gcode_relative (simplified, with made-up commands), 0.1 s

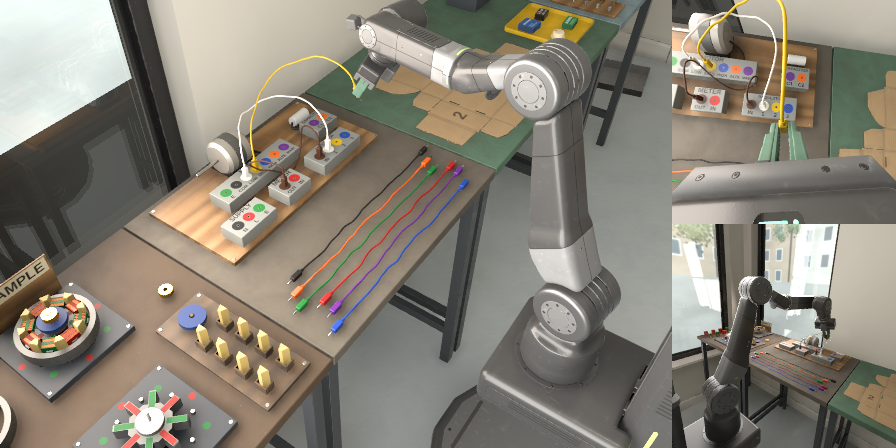R 666 -163 1033, 48 -3 -88, 17 -98 13, 11. Base. Camera -49 845 1839, 44 -55 -71, -80 -60 -3

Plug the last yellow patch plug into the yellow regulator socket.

G91 G1 X3.9 Y3.5 Z-8.5 A1.8 B-3.2 C-1.8 S0.0
